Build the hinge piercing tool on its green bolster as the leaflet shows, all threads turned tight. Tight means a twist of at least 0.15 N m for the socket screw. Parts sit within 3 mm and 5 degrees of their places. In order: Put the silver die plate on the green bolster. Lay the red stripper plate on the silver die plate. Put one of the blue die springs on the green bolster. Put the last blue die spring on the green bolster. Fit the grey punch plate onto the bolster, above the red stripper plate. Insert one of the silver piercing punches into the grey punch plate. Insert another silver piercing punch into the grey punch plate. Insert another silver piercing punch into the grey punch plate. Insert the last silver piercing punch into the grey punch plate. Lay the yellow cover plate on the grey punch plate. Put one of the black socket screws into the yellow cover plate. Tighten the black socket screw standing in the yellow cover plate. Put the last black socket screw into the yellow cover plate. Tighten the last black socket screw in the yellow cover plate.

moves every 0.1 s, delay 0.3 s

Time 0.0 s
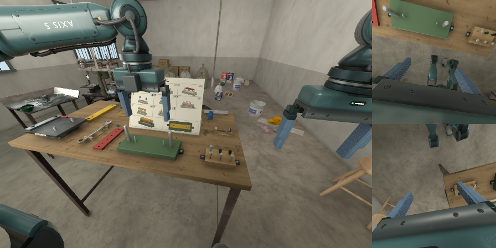C531 R567548301500600500403500524110e619505248 L472544331500600499597500477110e406501298

hold
R500497500 L500497500
R500491500e500491500 L500490500e500491500
R500482500e500482500 L500482500e500482500
R500476500e500477500 L500476500e500477500
R500474500e499477500 L500474500e501477500
R500476500e499478500 L500476500e501478500
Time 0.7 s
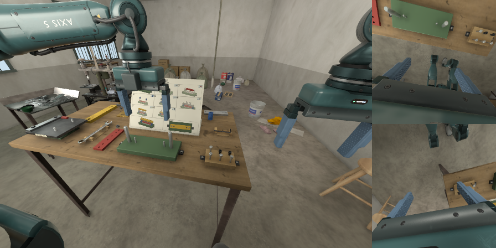C531 R567547301500600500403500523110e619506248 L472543331500600499597500477110e406502298

R500480500e500480500 L500480500e500479500
R500485500e501481500 L500485500e499481500
R500492500e501487500 L500492500e499487501
hold
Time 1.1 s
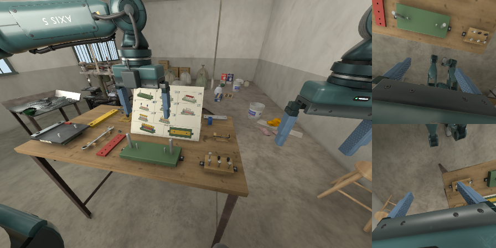C531 R567546301500600500403500523110e618504248 L472542331500600499597500477110e406501298

hold
hold
hold
hold
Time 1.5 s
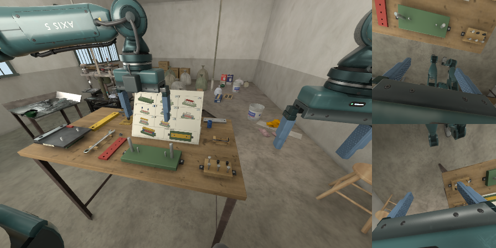C532 R567548301500600500403500524110e619505248 L472544331500600499597500477110e406501298

B502501504
B506502513
B511503525
B517505536
B522507546
